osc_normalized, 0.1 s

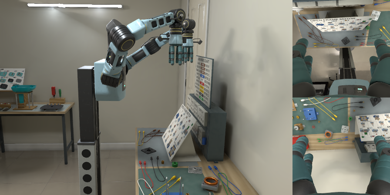R 402 -282 619, 0 0 -100, 0 100 0, 112, tips 19 -66 131, 19 66 131, -19 66 131, -19 -66 131. L 519 78 605, 0 0 -100, 0 -100 0, 112, tips 19 66 131, 19 -66 131, -19 -66 131, -19 66 131. Base. Camera 258 -1609 713, 0 98 -21, 100 0 1

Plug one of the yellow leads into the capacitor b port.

[0.004, -0.002, -0.001, 0.000, 0.000, 0.000, -1.00, 0.000, 0.000, 0.000, 0.000, 0.000, 0.000, 0.000, 0.000, 0.000, 0.000, 0.000, 0.000, 0.004, -0.002, -0.001, 0.000, 0.000, 0.000, -1.00, 0.000, 0.000, 0.000, 0.000, 0.000, 0.000, 0.000, 0.000, 0.000, 0.000, 0.000, 0.000, 0.065, -0.119, 0.016]
